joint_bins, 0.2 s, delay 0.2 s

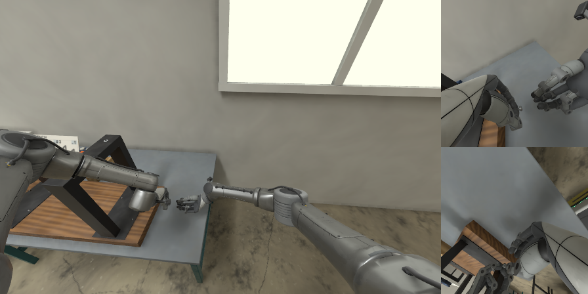R joints 53 12 -76 63 114 -31 111, 588 200 775, -6 100 6, -3 6 -100, 18, tips 16 33 135, 25 68 135, 7 68 135, -11 43 71. L joints 78 54 -116 101 -154 41 -64, 581 263 779, -2 -9 -100, -99 -12 3, 0, tips 19 -44 122, 20 -58 123, 7 -49 68, -11 -47 60. Torso joints 779. Base. Head -2 37. Camera 143 -1 1491, 79 -3 -61, -4 -100 0

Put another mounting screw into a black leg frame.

153 124 85 141 120 167 181 45 128 128 128 128 128 128 128 128 128 128 128 128 128 128 128 128 128 128 128 1 129 128 128 128 128 128 128 128 128 128 128 128 128 128 128 128 128 128
